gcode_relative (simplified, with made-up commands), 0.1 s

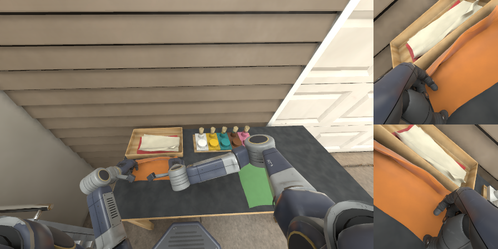R 392 61 22, -2 8 -100, 99 10 -2, 25, tips 15 19 124, 15 74 125, 7 43 74, -10 40 66, -21 39 60. L 394 260 20, -2 -9 -100, -99 10 1, 25, tips 15 -19 124, 15 -75 125, 6 -43 74, -10 -40 66, -21 -40 59. Base. Camera 114 -3 671, 70 -3 -72, -4 -100 0

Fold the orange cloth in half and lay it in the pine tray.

T1 G91 G1 X0.0 Y0.1 Z-1.8 A0.0 B0.0 C0.0 S24.9
T2 G91 G1 X0.0 Y0.1 Z-0.6 A0.0 B0.0 C0.0 S25.0
